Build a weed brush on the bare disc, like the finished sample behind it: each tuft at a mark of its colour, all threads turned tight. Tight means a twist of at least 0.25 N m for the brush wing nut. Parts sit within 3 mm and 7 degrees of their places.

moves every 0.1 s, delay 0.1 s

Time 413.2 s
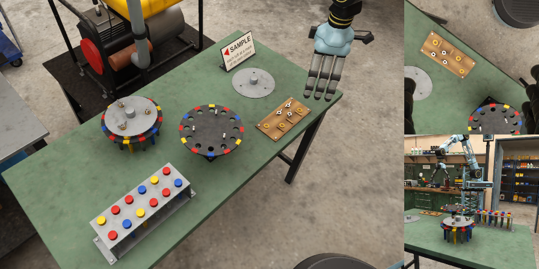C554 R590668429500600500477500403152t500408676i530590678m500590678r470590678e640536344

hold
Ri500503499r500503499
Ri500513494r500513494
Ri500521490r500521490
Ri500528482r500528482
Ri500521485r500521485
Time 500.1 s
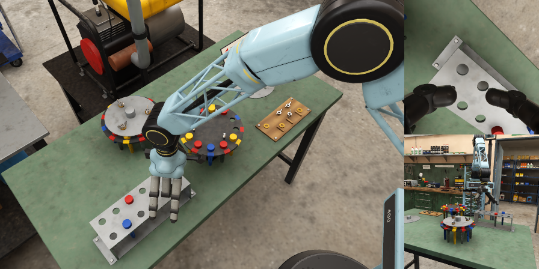C554 R472718357500600500475500403036t500469658i530625657m500528660r470625657e551565335

R464505467500519501500
R465505467500519500500
R464504467500519500500
R465505467500519500500
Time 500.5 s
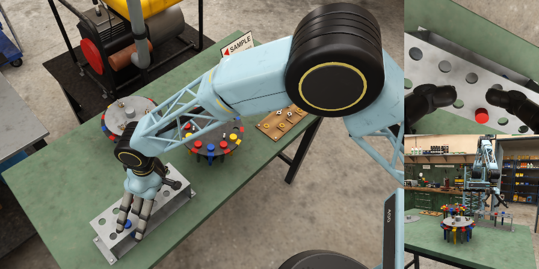C554 R457720344500600500449500414036t500469658i530625657m500528660r470625657e542572325

R465505468500519501500
R468505470500517501500
R474503476500513501500
R484502485500509500500
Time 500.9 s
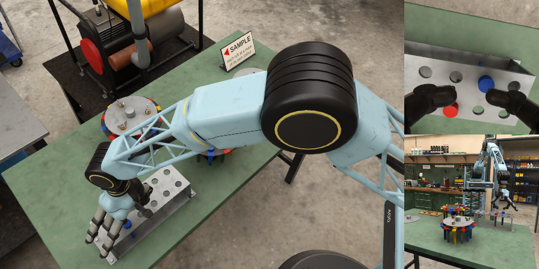C554 R445722333500600500432500427036t500469658i530625657m500528660r470625657e534579316

R492501493
hold
R500499500500500501500
hold
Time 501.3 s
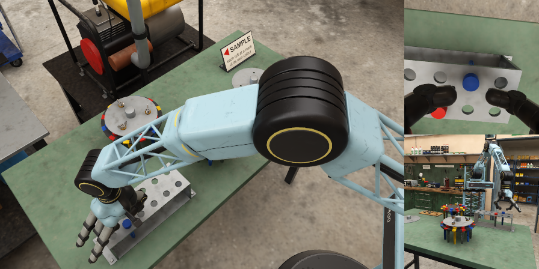C554 R444722332500600500430500429036t500469658i530625657m500528660r470625657e533580314

hold
R501509500
R501517500t500502500m500498500
R501520500t500506500m500495500e492511497
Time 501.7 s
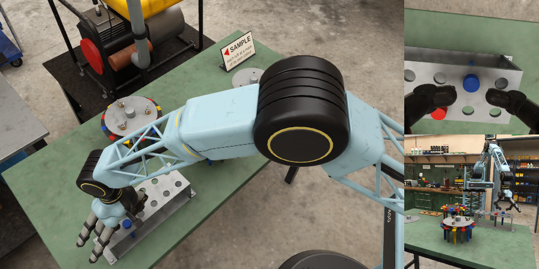C554 R444725332500600500430500429035t500469658i530625657m500528660r470625657e532582314

R500516500t500509500m500491500e494509497
R500510500t500510500m500495500
R500505501t500503500m500495500
Rt500497500m500498499
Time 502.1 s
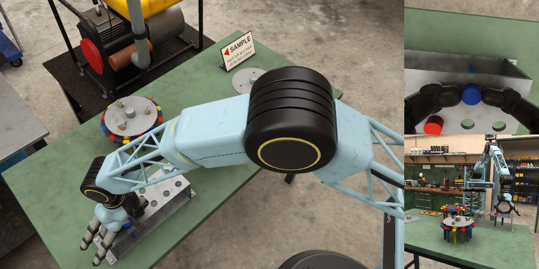C554 R444730332500600500430500429023t500477658i530625657m500523661r470625657e531584314

Rt500499498i500497502m500492496r500496503
Rt500503497i500493506m500487494r500493506
Rt500506496i500492507m500488494r500493506
R500498500t500508497i500492506m500488495r500492506
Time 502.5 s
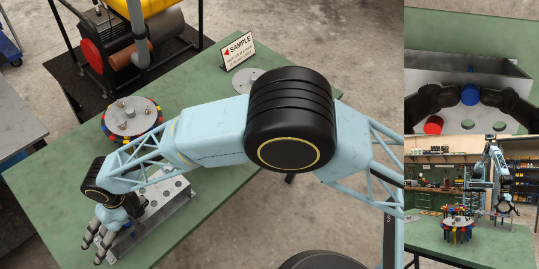C554 R444730332500600500430500429021t500475657i530618663m500519659r470618662e530585314

R500495500t500508497i500492506r500492506
R500483500t500508497i500492506r500492506
R501470500500501500500i500492505m500488495r500492505
R501457500500505500500i500492505r500492505
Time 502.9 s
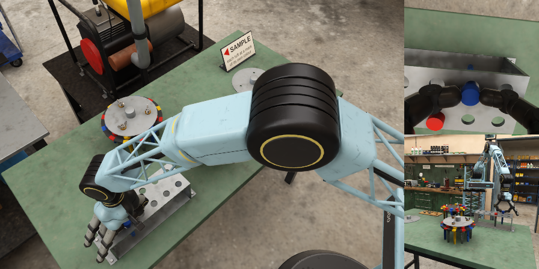C554 R444722332500600500429500430020t500475657i530608670m500519659r470609669e533581313

R501452500500511500500i500496503r500492505
R500450500500516499500i500495503r500492505
R500452500500519499500
R502455503500519499500i500501499r500496502
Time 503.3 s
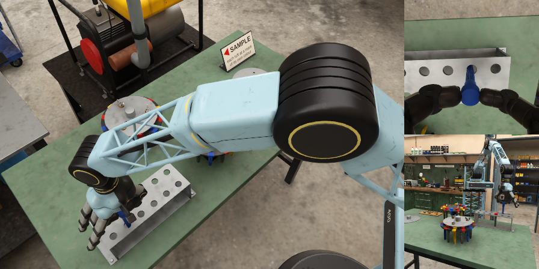C554 R444702332500600500415500447020t500475657i530599676m500519659r470600674e539571310

R505460506500519500500
R510468512500519500500
R515477517500520499500r500498500
R521488525500520499500
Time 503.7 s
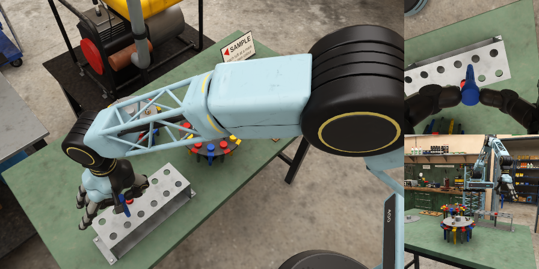C554 R449690337500600500404500473020t500475657i530603674m500519659r470598675e545564308

R526495530500519500500r500497501
R529499534500519500500e511489505
R529499534500519499500e510490505
R529500534500519499500e509492506
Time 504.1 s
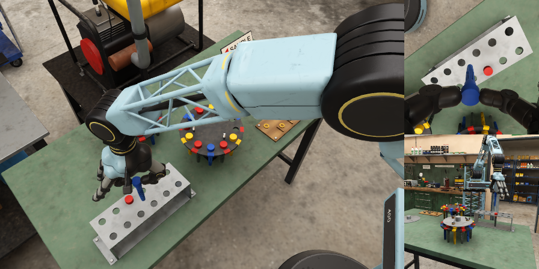C554 R460690350500600500400500499020t500475657i530603673m500519659r470596676e550559310

R529500535500519499500e510492508
R530499535500520500500e510493508
R529500534500520500500e509493508
R529500534500519500500e509494508
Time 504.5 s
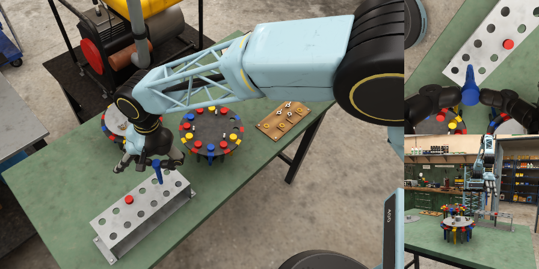C554 R471690362500600500403500524020t500475657i530603673m500519659r470596676e554556313

R529500535500519499500e508495509
R530500535500519499500e507496509
R529500534500519500500e506496509
R529500534500520500500
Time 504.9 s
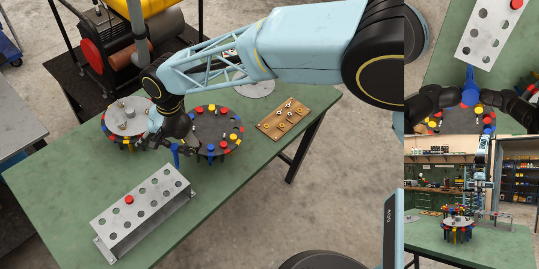C554 R483690376500600500413500549020t500476657i530603673m500519659r470596676e558554317

R529499534500520500500
R529500534500519499500
R529499535501519499500
R529500534500519500500
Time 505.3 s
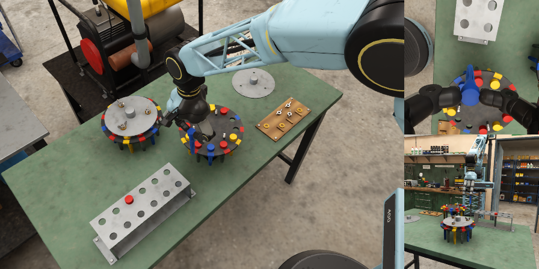C554 R495689390500600500430500571020t500476657i530603673m500519659r470596676e560553321

R530500534500520500500
R530500535500520500500
R529500535501519500500
R528500534500519500500
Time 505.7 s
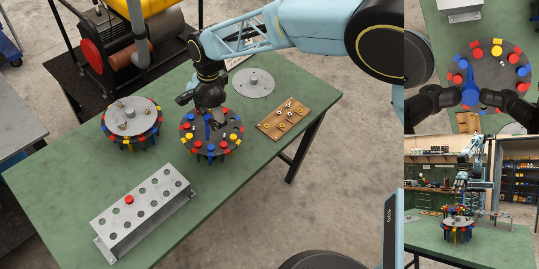C554 R508690406500600500455500589020t500476657i530603673m500519659r470596676e561553327

R529499534500519500500
R529499535500520500500e499505512
R530500534501519500500
R528501533500519500500
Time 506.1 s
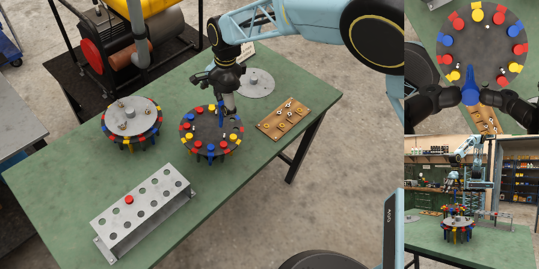C554 R519689418500600500478500597020t500476657i530603673m500519659r470596676e562555332

R527500531500518500500
R521499526500514500500
R514500515501509499500
R506500507
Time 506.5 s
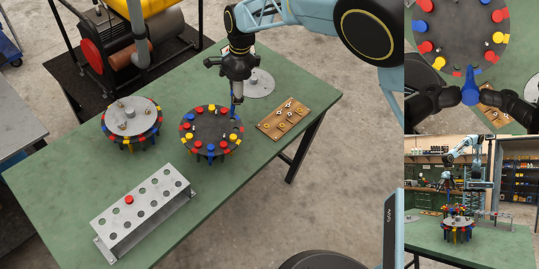C554 R528689429500600500499500600020t500476657i530603673m500519659r470596676e562557337

R502500502
R500500500500500500500
hold
hold
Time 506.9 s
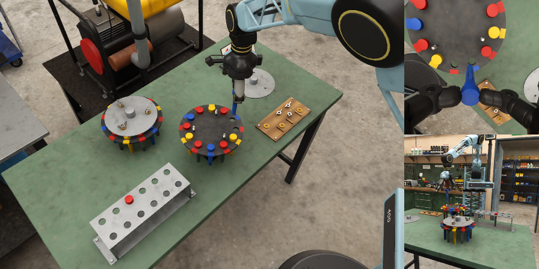C554 R528690429500600500499500600020t500476657i530603673m500519659r470596676e562557337

hold
R500510502
R500521504
R499535504
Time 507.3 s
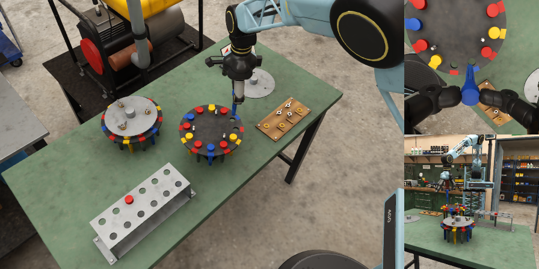C554 R528695430500600500499500600020t500476657i530603673m500519659r470596676e560559339

R499542502
R500548499
R500548499e485523515
R500543500e487522514
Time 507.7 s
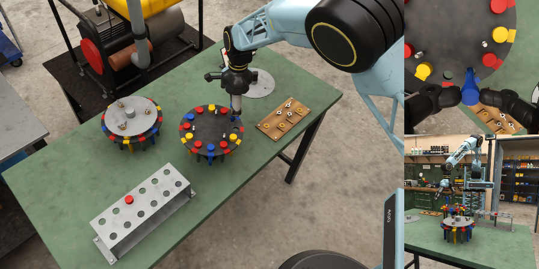C554 R528714430501600500499500600020t500476657i530603673m500519659r470596676e555567346

R500536500e489519512
R500526499
R500518499
R500509500
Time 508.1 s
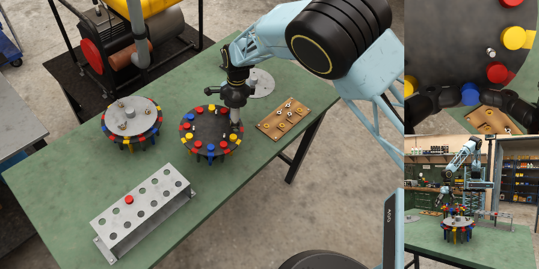C554 R528724430501600500499500600020t500476657i530603673m500519659r470596676e551574350

hold
hold
hold
R500499500t500506497i500504498m500491496r500499500
R500498500t500502499i500501499m500497499
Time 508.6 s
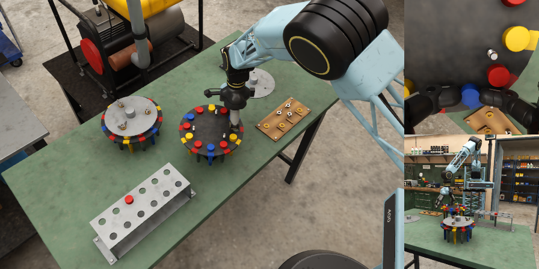C554 R528725430500600500499500600020t500476657i530603673m500519659r470596676e551574350

R500497500t500499500i500501500m500500501r500501500
R500494500i500499501m500501500r500501500
R500483500t500499500
R498472498t500499500m500500499
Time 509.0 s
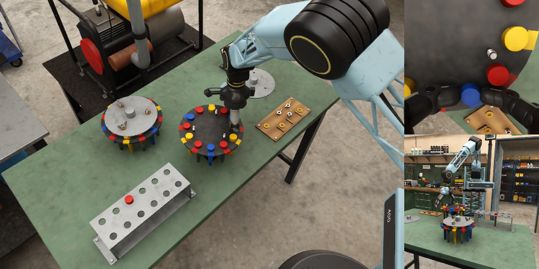C554 R528722430500600500499500600024t500474657i530604673m500521660r470596676e552572349

R488469488t500497500i500502499m500503499r500503498
R476475475t500493500i500508494m500508499r500512494
R464487466t500493500i500514490m500509499r500517490
R460496462t500496500i500510492m500505500r500516490
